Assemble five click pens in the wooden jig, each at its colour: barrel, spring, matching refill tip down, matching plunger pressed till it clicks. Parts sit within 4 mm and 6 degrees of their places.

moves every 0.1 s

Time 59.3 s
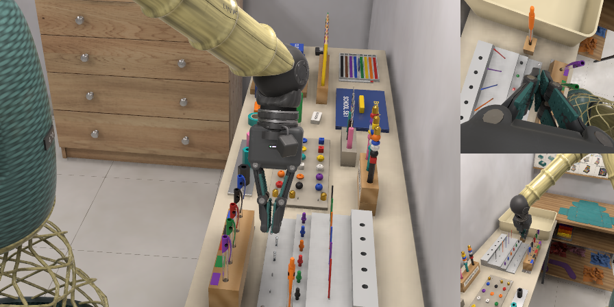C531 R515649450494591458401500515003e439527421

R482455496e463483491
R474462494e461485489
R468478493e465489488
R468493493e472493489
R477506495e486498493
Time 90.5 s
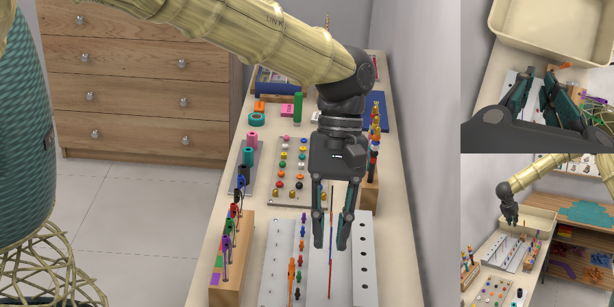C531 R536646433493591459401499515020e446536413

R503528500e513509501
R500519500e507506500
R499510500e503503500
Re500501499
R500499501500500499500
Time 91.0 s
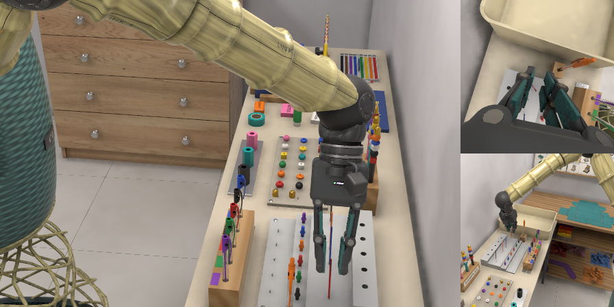C531 R538657432493591458401499515020e450539413

R500499501
hold
R500500500500500500480
hold
hold
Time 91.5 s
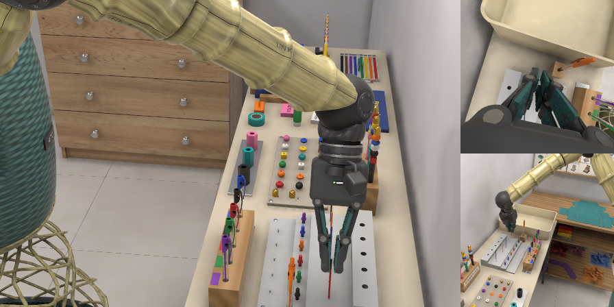C531 R538657432494591458401500515002e450539413

hold
R499496501
R499483501
R499468501e487490499
R498457501e482488497
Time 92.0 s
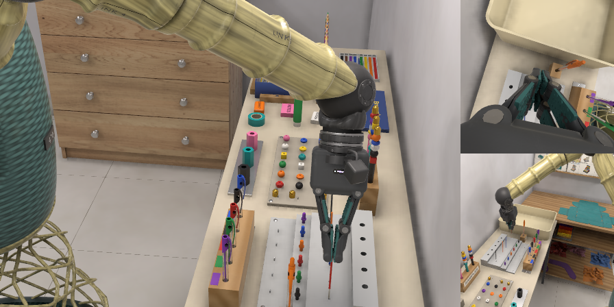C531 R537650433494591459401500515001e447536413

R496453502e480486499
R491453506500500501500e478484501
R485454511500500501500e476483502
R477460516e474483503
R470467520500500501500e473483503
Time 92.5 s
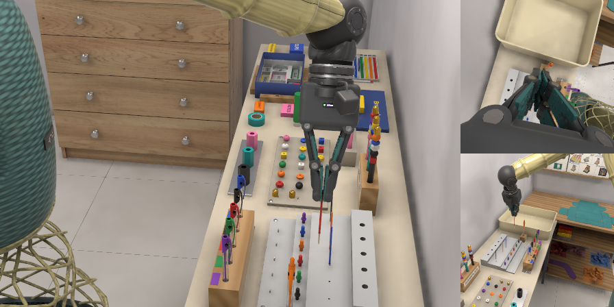C531 R531625437494591459401500514001e434527413

R465476523501500502500e474484503
R462484526e475485503
R459492527e476487503
R459497527501501501500e478489503
R463502525e483491503
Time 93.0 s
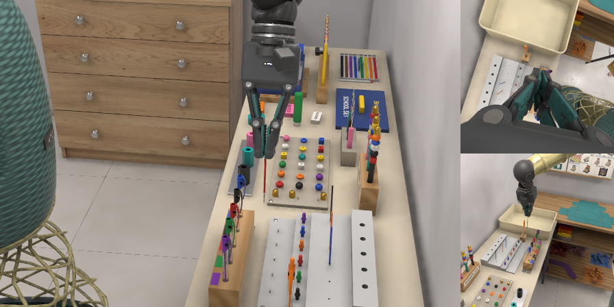C531 R513618449493591460401499514001e420520414

R469505521e488494502
R480509513
R489511507501500501500
R496508503
hold
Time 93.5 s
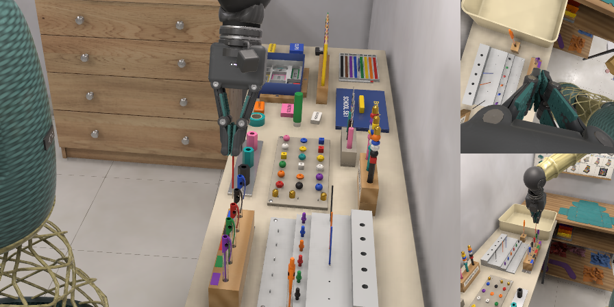C531 R501621457492592461401498514001e417518415

hold
hold
R500502501
R500505501
R500508500
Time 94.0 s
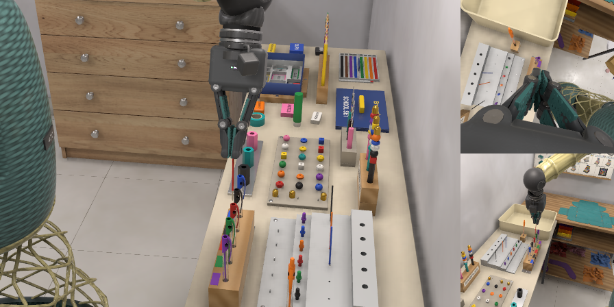C531 R501622457492592461401497515001e417518416

R500512500
R500518500e509504499
R500524500e513506499
R500530500e515506500
R500533500e517507502
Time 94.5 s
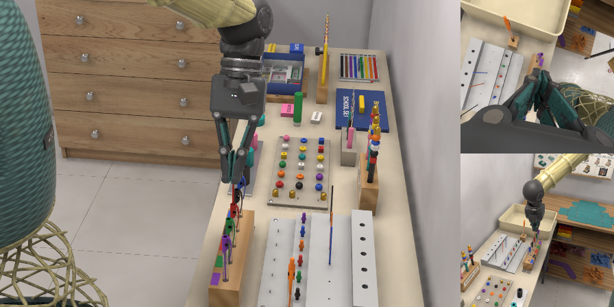C531 R501633457492592461401497515001e423520416

R500529501e516506502
R499523501e513505502
R499512500e507503501
R499504500
hold
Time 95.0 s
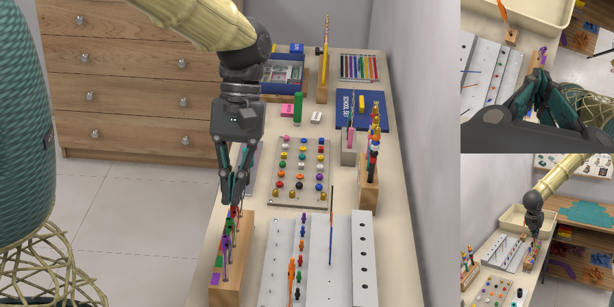C531 R500643457492592461401498514001e428522417

hold
R500500501500500500514
hold
hold
R500499500
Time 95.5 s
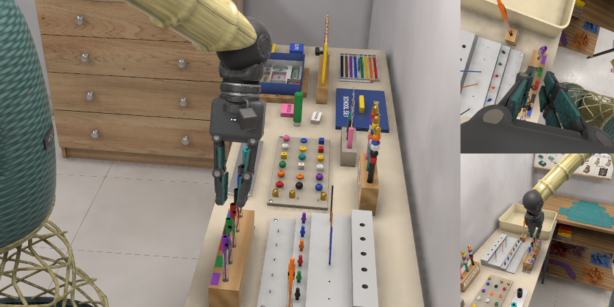C531 R501644457492592461401498514020e428522417

R502498500
R514494499
R528491497499500500500e512505505
R541493496e520508507
R548497495499500499500e526510509
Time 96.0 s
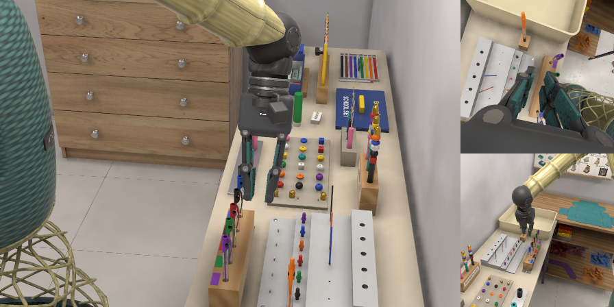C531 R514641455492591460401497515020e433524419

R550500495e529512511
R550502495499500499500e531514512
R549509495498499498500e532516513
R544516495e532518512
R528526497e527517509
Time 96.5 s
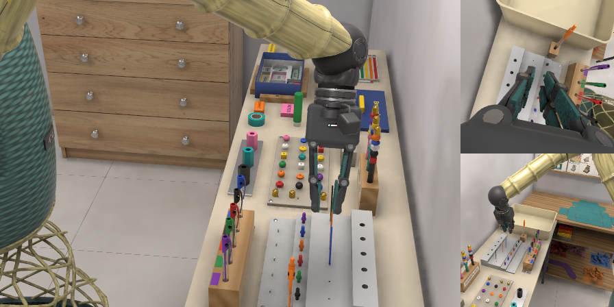C531 R539646452493591459401499515020e450532425

R513532499e520514505
R503528500e514510503
R500519500e508506501
R499509500e504503500
R499503500e501501500
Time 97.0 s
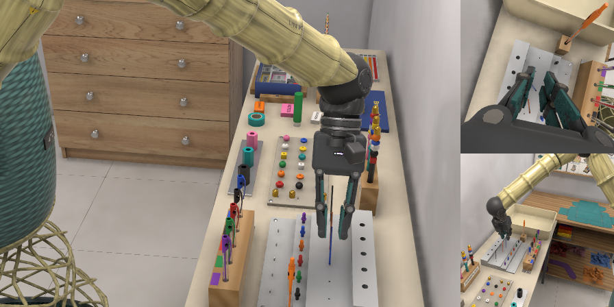C531 R541657452494591458401500514020e457537427

hold
hold
R500499500500500500480
hold
hold
hold
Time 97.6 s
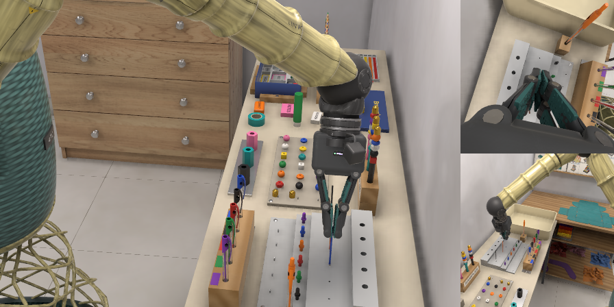C531 R541656452494591458401500514002e457537427

R500497501
R500484501
R499468501e487490498
R498456501e481487496
R496453502e480485497
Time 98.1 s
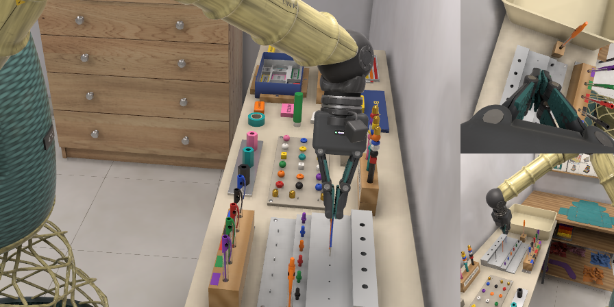C531 R540645452494591458401500514001e452533426

R491452507e478483499
R484454512500500501500e476483501
R476460516e475483502
R470468520501501501500
R465477524501501502500
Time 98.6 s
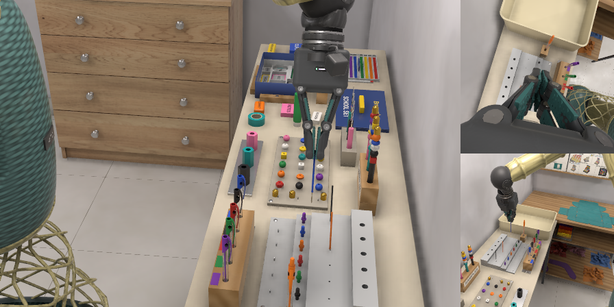C531 R530622459494591459401500514001e438524426

R461485527e478485504
R460492528501500501500e479487503
R460497527e481489504
R463502525e485491505
R469505521501501502500e490494505
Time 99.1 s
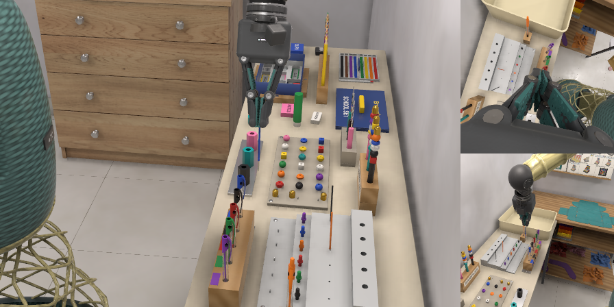C531 R509618473493591460401499514001e427516429

R480509514e496497504
R490511508e501500502
R496508503
hold
hold
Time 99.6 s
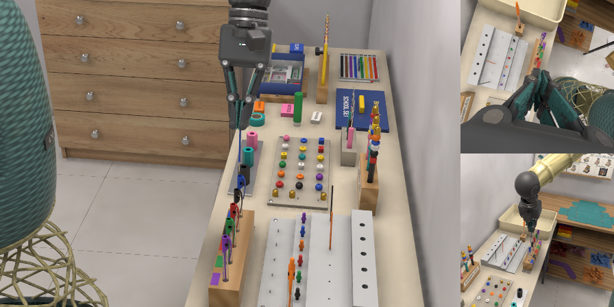C531 R504621477491592461401497515001e426516430

hold
R501503500
R501505500
R500508500
R500511500
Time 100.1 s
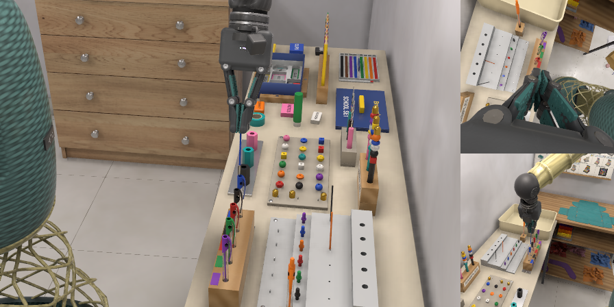C531 R504623477491592461401497515001e427516430

R500518501e509504500
R500524501e513506500
R500530500e515506502
R500532500e516507504
R500529500e514507504
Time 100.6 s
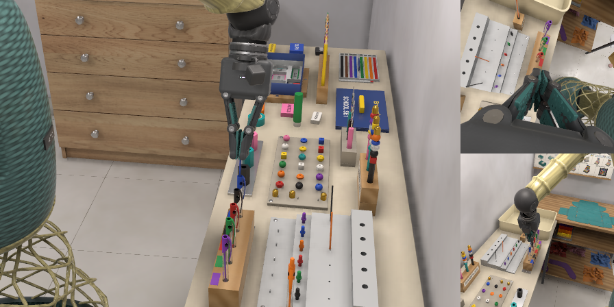C531 R504637477491592461401497515001e434519432

R500523500e512506503
R500513501
hold
hold
hold
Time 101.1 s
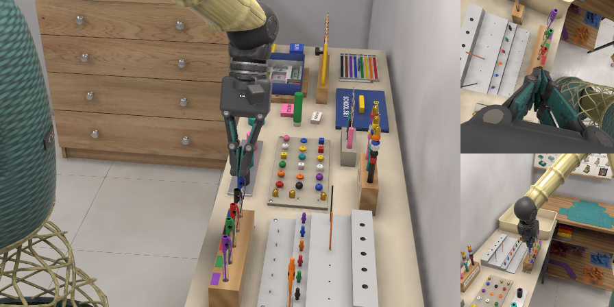C531 R504643477491592461401497515001e437520433

R499499500500500500514
hold
R500500500
hold
R503499500
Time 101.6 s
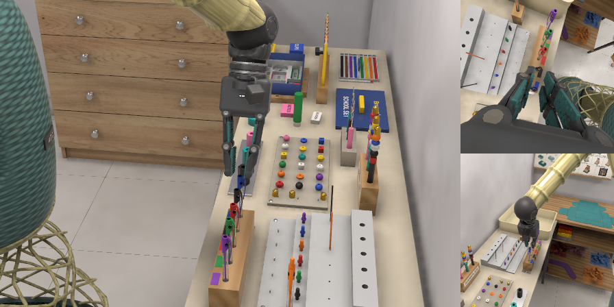C531 R504643477491592461401497515020e437520433

R514495502
R529491504e513505507
R542493506499500499500e522509511
R549496506e527513515
R552499507499499499500e529515518
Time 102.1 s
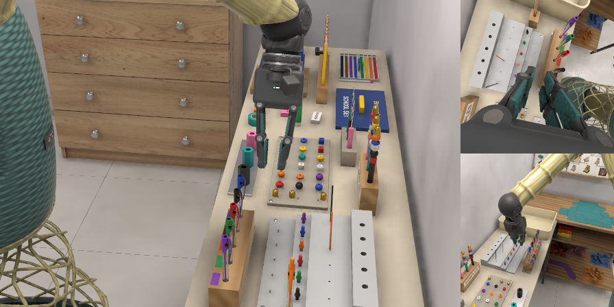C531 R521640479491591461401497515020e446524438

R552501507498499498500e530516519
R550507506e531519519
R545515506499500498500e531521518
R530526503e526519514
R513533501e520516509
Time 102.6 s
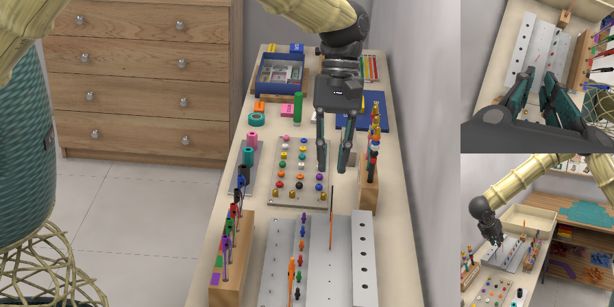C531 R544645482493591459401499515020e462534447

R503530500e513511504
R500521500e508507503
R499510501e504504501
hold
R499499500
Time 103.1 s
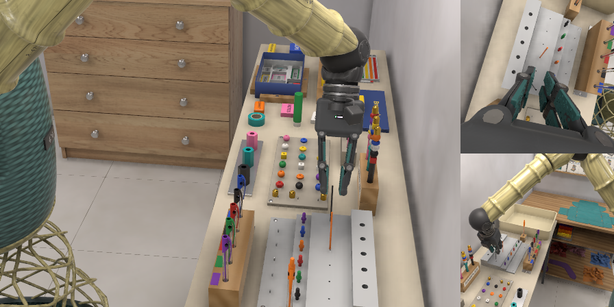C531 R545656482494591458401500515020e466538448

hold
R500500500500500500480
hold
hold
hold
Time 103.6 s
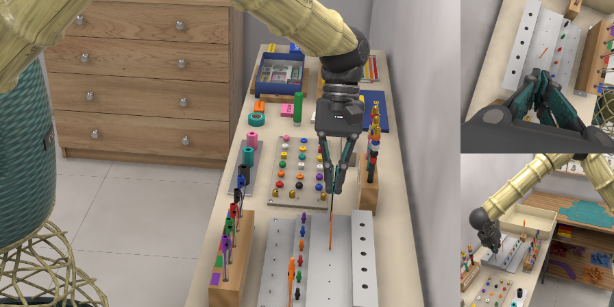C531 R545656482494591459401500515001e466538448

R500497500
R500484500
R499468500e488488497
R497456500e483485494
R495452499e480484493
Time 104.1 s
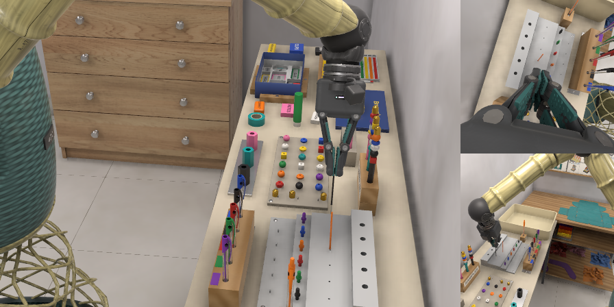C531 R545644482494591459401500515001e461533447

R490452497500500501500e476482491
R482454494e472481489
R472461491500500501500e468480485
R465468488e465481481
R459476486501500501500e464482478
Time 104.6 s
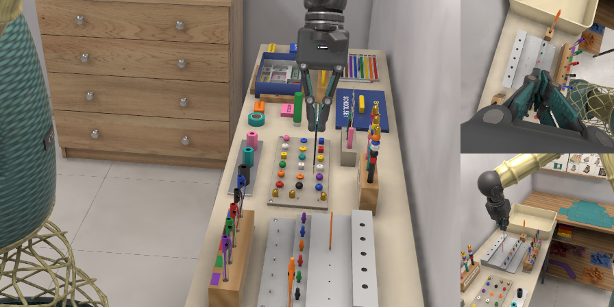C531 R535623479494591459401499514001e445523439

R455484485501501502500e463485476
R453492484e464488476
R453498484e465491476
R458501485500500501500e469493478
R465504488e476496482
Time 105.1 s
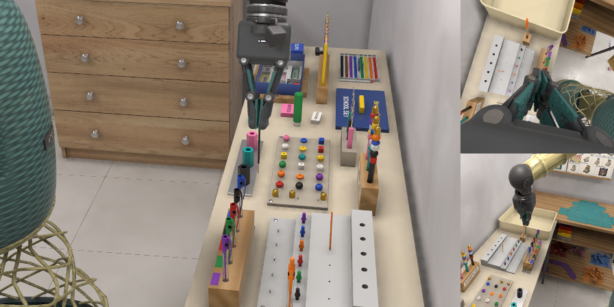C531 R509617469493591460401498514001e425517426

R476509492
R487511496501501501500
R495507499
R499503500500500501500
hold
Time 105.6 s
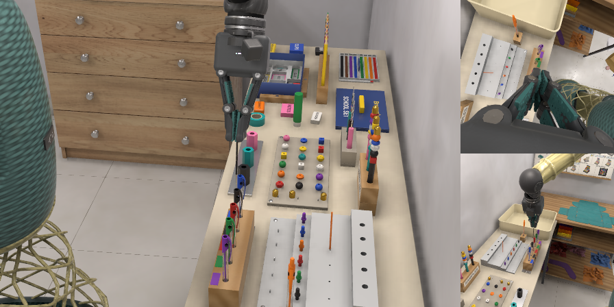C531 R502621467491592461401497515001e422516423

hold
R500502500
R500505500
R500508501
R500511501
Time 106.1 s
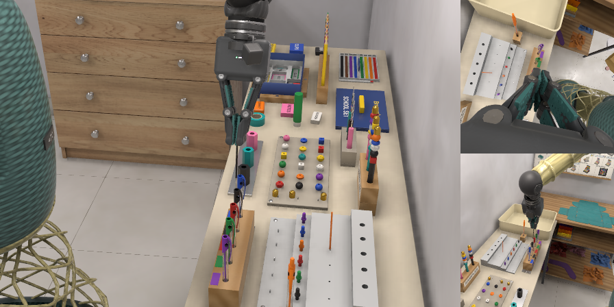C531 R502623467491592461401497515001e423517423

R500518500e509504499
R500525500e513506499
R500530500e515507501
R500532501e516507503
R499529501e515506503
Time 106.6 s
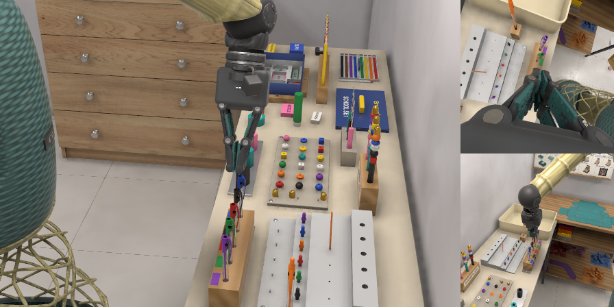C531 R502635467491591461401497515001e430520424

R500523501e512505502
R500513501
hold
hold
hold
